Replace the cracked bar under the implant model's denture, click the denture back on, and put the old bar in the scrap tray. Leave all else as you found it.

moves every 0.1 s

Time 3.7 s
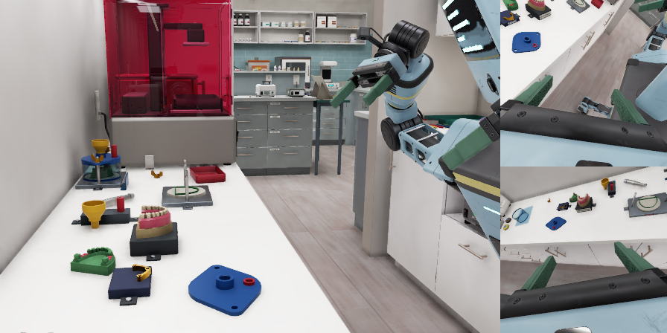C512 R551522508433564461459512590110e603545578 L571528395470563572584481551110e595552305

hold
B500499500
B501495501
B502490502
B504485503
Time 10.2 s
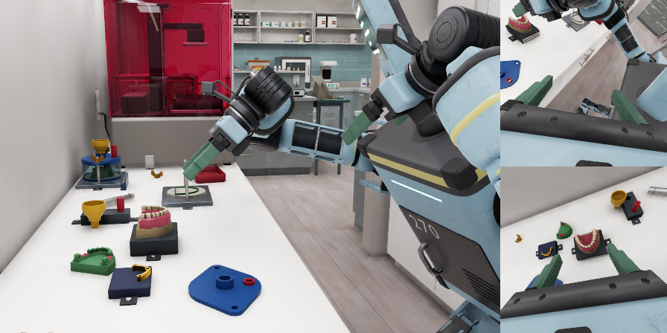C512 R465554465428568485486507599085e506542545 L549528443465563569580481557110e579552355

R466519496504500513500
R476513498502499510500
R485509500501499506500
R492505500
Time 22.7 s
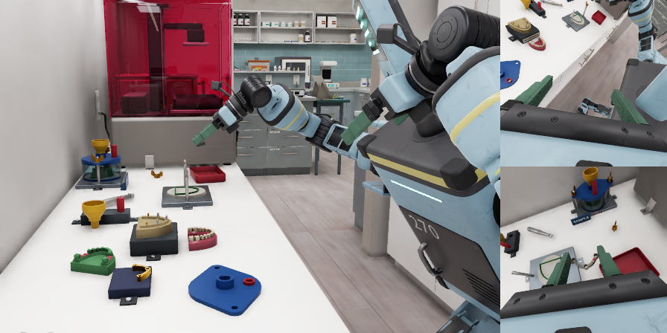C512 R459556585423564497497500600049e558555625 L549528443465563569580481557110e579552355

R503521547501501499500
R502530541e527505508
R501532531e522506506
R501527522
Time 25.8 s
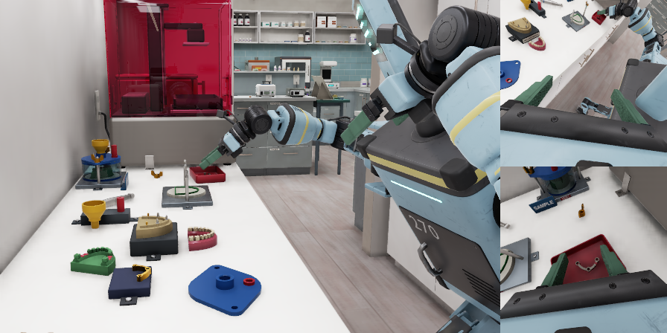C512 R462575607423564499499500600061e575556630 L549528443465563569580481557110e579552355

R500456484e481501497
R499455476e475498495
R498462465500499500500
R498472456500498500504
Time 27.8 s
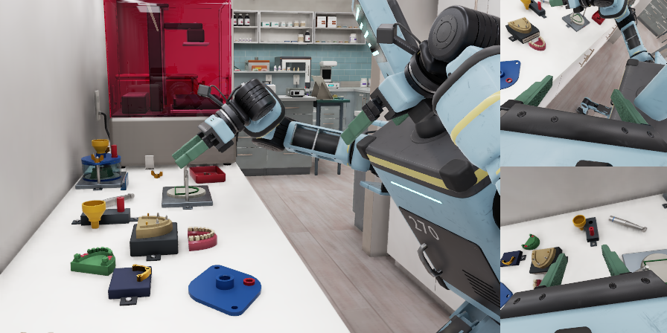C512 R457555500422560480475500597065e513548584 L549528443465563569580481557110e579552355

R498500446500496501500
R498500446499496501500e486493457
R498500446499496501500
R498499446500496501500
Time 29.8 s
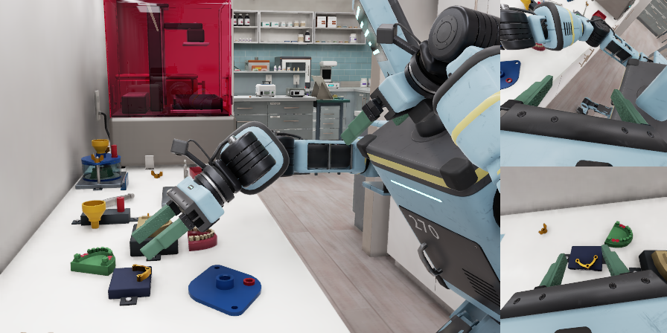C512 R455572423424557468461500592065e511552514 L549528443465563569580481557110e580552354

hold
hold
R497505499
R495510498
R494516498e500504497
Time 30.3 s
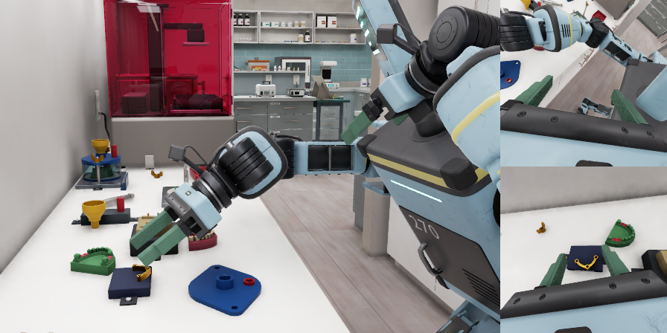C512 R453575422424557468461500592065e511553514 L549528443465563569580481557110e580552354

R495517498
R497514499
R499509499
R500505500
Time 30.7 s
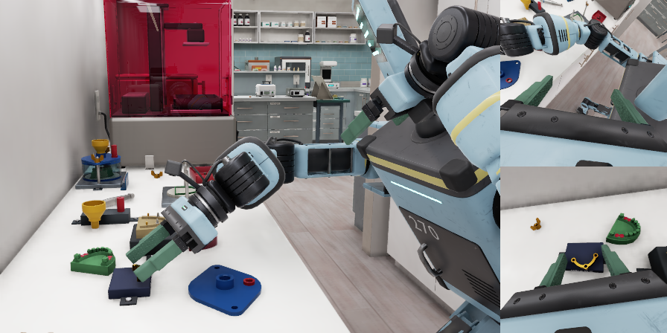C512 R452580422424557468461500592065e511555513 L549528443465563569580481557110e579552355

hold
hold
R500500500500500500460
R500500500500500500460
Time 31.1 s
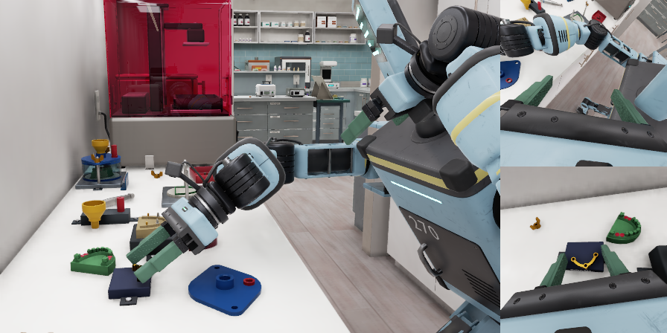C512 R452581422424557468461500592057e511556513 L549528443465563569580481557110e579552355

R500500500500500500460
R500500500500500500460
R500500500500500500490
R500500500500500500490
R500500500500500500490
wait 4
R500494500
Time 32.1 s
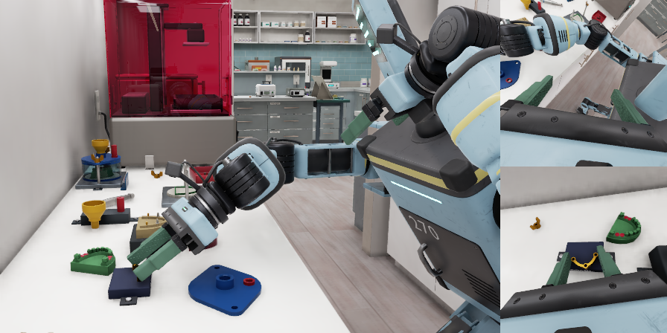C512 R452581422424557468461500592049e511556513 L549528443465563569580481557110e579552355

R500486502
R500475507
R500466515
R501468528500503500500
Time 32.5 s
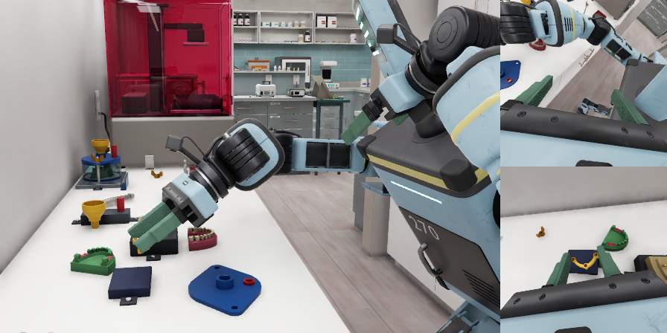C512 R452569426424556468461500592049e510551516 L549528443465563569580481557110e579552355

R501476541500507500500
R500487550500509500500
R500495553500510500500
R500500554501511500500
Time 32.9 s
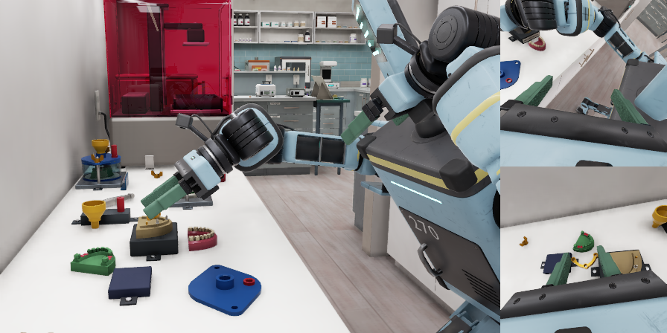C512 R452564448420556478474500597049e506548532 L549528443465563569580481557110e579552355

R501502550501510499500e496498535
R501505540500508499500e498498529
R500507528500506500500e499502520 Le498501501
R500510515
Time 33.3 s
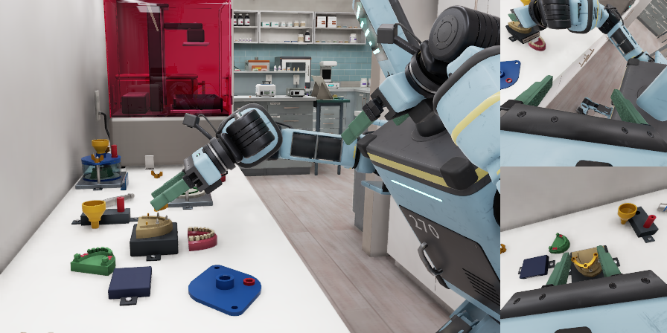C512 R453566463419557487484500599049e505548544 L549528443465563569580481557110e580552355

R500508505
R499504501
R500502500
hold
hold
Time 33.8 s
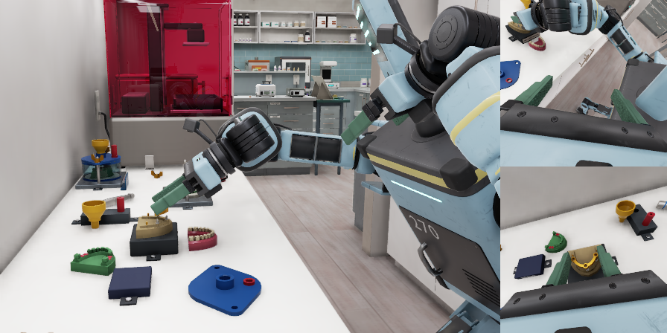C512 R453568464419557487484500599049e504549545 L549528443465563569580481557110e579552355

hold
R500500500
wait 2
R500503500
R500506500
R500507500
R500506500
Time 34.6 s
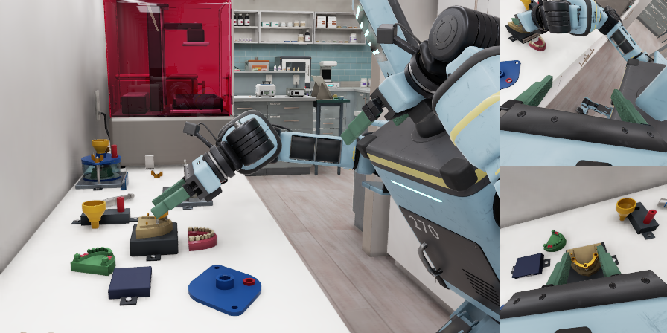C512 R452570464419557487484500599049e504550546 L549528443465563569580481557110e579552355

R500506500
R500505500500501500500
R500503500
R500502500
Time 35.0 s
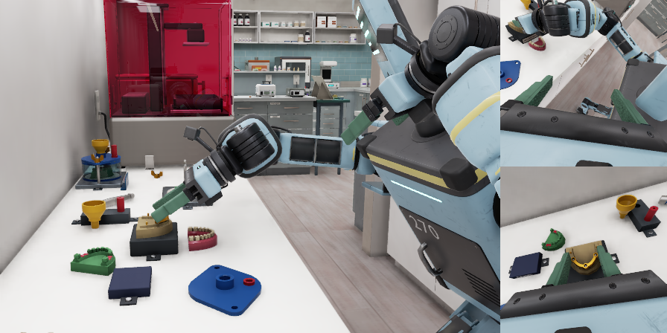C512 R453572464418556488485500599049e504551546 L549528443465563569580481557110e579552355

hold
hold
R500502500500500500516
hold
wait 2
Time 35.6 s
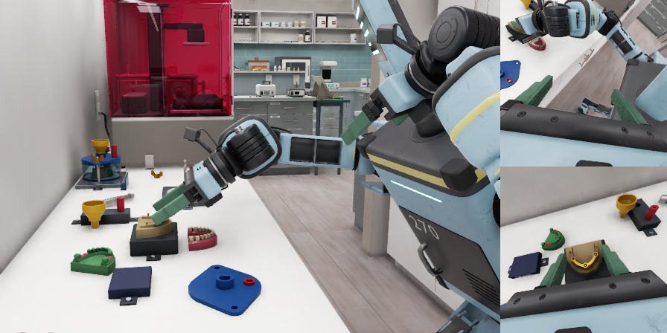C512 R453572464418556488485500599065e504552546 L549528443465563569580481557110e579552355

hold
hold
R500494500
R502488500
R512484502
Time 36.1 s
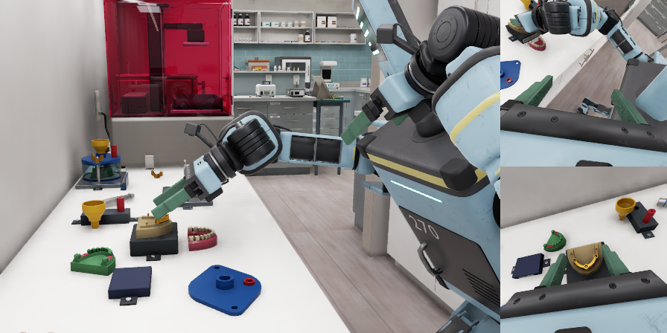C512 R453569464418556488485500599065e504550545 L549528443465563569580481557110e579552355

R523485503500500500521
R534494505
R539506506
R529515505
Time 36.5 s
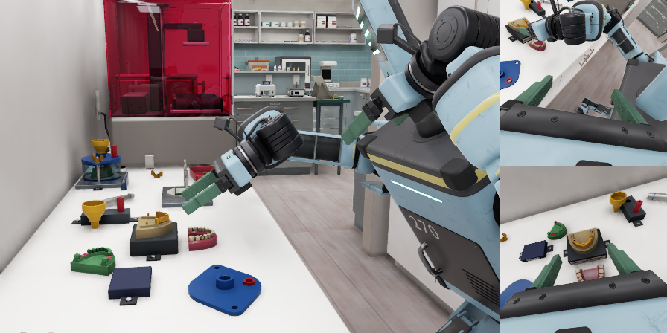C512 R468568466418556487485500599086e504549547 L549528443465563569580481557110e579552355

R514519503
R505516501
R501510500
hold
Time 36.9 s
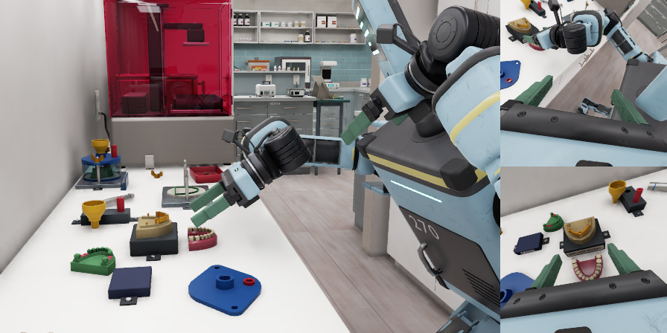C512 R470573466418556488485500599086e504552548 L549528443465563569580481557110e579552355

R500502500
hold
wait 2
R500506500
R500512500
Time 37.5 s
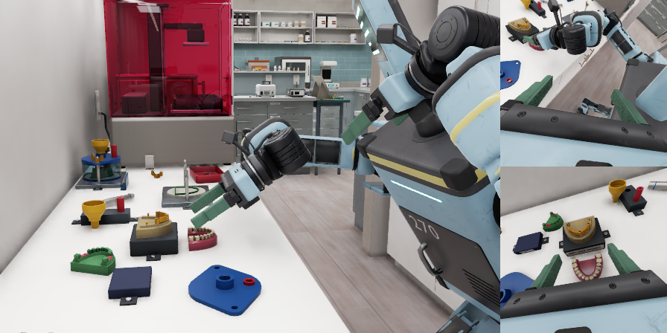C512 R470575466418556488485500599086e504553548 L549528443465563569580481557110e579552355

R499519500
R499522500
R500519500
R500512500500499500500
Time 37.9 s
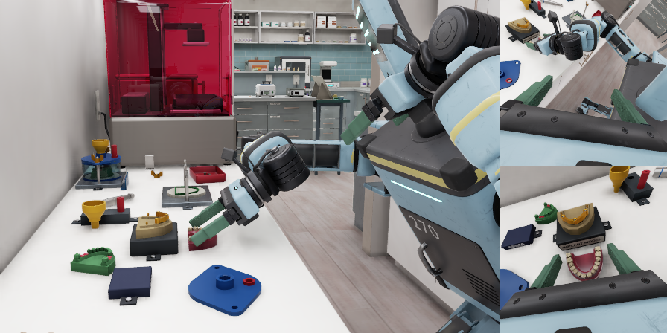C512 R470583466418556488485500599086e504557548 L549528443465563569580481557110e579552355

hold
R500502500
hold
R500500500500500500460
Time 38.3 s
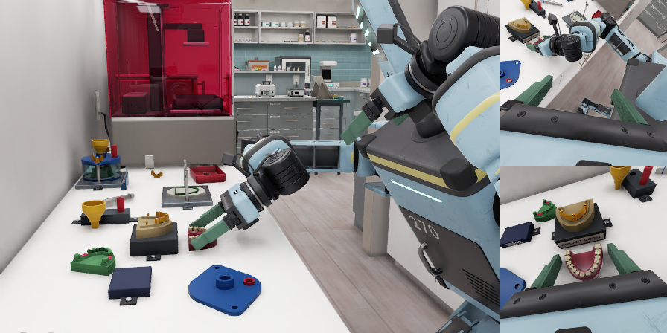C512 R470584466419557487484500599086e504558549 L549528443465563569580481557110e579552355

R500500500500500500460
R500500500500500500460
R500500500500500500460
R500500500500500500490
R500500500500500500490
R500500500500500500490
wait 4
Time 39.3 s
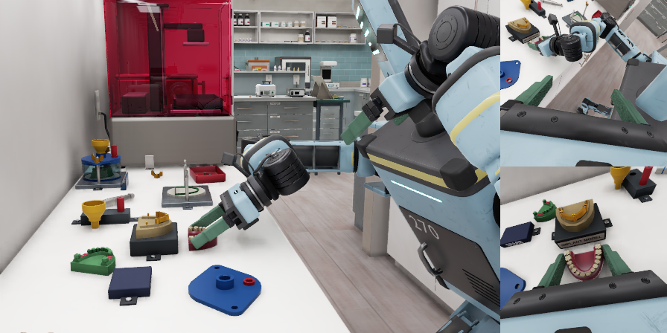C512 R470584466418556487484500599069e504558549 L549528443465563569580481557110e579552355

R500494500
R500486500
R501473500e501481497
R499463500
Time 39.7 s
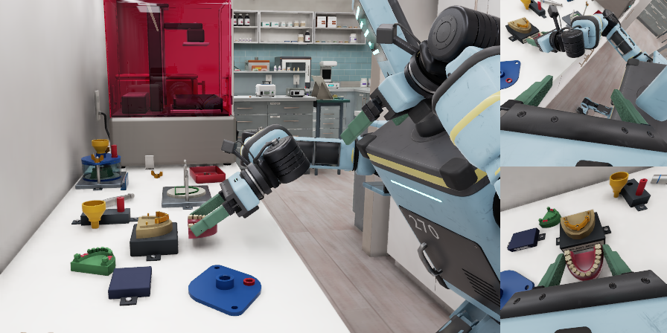C512 R470576466418556487485500599069e504554549 L549528443465563569580481557110e579552355

R489459498
R477465496
R464477494
R457492494
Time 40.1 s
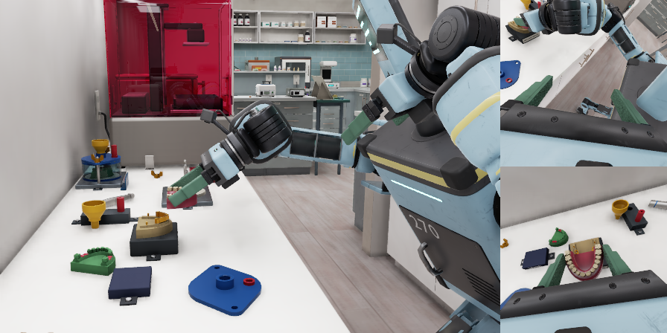C512 R458563464419557488485500599069e505547547 L549528443465563569580481557110e579552355

R463502495
R474507497
R486508498
R496507499500501500500
